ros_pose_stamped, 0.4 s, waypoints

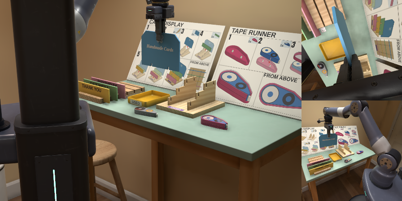R 505 -412 233, 0 0 -100, 58 -82 0, 4. Base. Camera -1267 -36 514, 94 -18 -28, -19 -98 -1
pose: {position: {x: 0.5052, y: -0.4118, z: 0.2333}, orientation: {x: -0.953, y: -0.303, z: 0.001, w: 0.002}}
gripper: {position: 0.0044}
base: {forward: 0.0000, left: 0.0000, turn_left: 0.000}

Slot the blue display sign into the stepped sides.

pose: {position: {x: 0.3881, y: -0.5223, z: 0.2521}, orientation: {x: -0.952, y: -0.307, z: 0.004, w: -0.002}}
gripper: {position: 0.0000}
base: {forward: 0.0002, left: 0.0001, turn_left: 0.000}
